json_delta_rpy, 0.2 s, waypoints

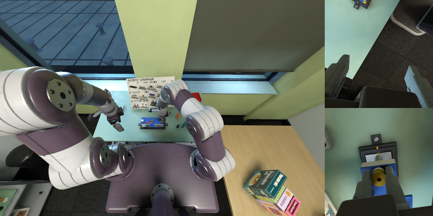R 408 4 105, 0 0 -100, -100 -4 0, 23. L 275 246 348, 0 0 -100, -94 -33 0, 94. Base. Head 0 58. Camera 11 2 916, 53 0 -85, 0 -100 0

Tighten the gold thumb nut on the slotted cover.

{"right": {"position": {"x": -0.1, "y": -0.2, "z": -0.3}, "rotation": {"roll": -0.1, "pitch": 0.0, "yaw": -28.9}, "grip": 0.00}, "left": {"position": {"x": 0.1, "y": -0.1, "z": 0.0}, "rotation": {"roll": 0.1, "pitch": 0.0, "yaw": 0.0}}, "base": {"forward": 0.0, "left": -0.3, "turn_left": 0.0}}
